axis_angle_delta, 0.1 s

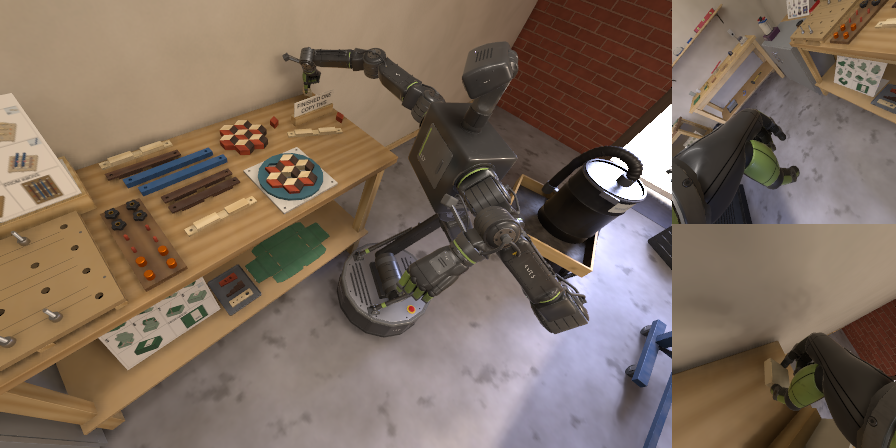R 384 -762 77, 0 0 -100, -40 -92 0, 17, tips 15 25 124, 15 69 125, 7 44 67, -10 40 60, -21 39 54. L 334 428 283, 1 0 -100, -97 -26 -1, 29, tips 14 -16 124, 15 -77 125, 6 -44 74, -10 -41 66, -21 -39 59. Base. Camera 647 678 889, -23 -57 -79, -97 20 14

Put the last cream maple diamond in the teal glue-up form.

right position: 4.2 2.6 0.5; rotation: 0.00 0.01 1.00 7.6; gripper: 0.2; thumb: 0.1 1.1 -0.2; index: 0.2 -1.2 -0.3; middle: 0.0 0.0 -0.3; ring: 0.0 0.1 -0.3; little: 0.0 0.1 -0.2
left position: 0.0 0.0 0.0; rotation: -0.80 0.60 0.05 0.1; gripper: 2.9; thumb: 0.0 0.1 0.0; index: 0.0 0.0 0.0; middle: 0.0 0.0 -0.1; ring: 0.0 0.0 -0.1; little: -0.1 0.0 -0.1
base: 0.0 0.0 0.0
